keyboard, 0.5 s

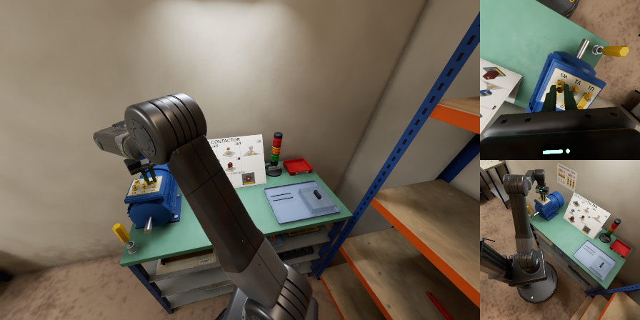R -365 482 519, 0 100 0, -74 0 -68, 14. Base. Camera 739, 0 59 81, 100 0 0

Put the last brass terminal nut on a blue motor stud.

> f9 e44 x7
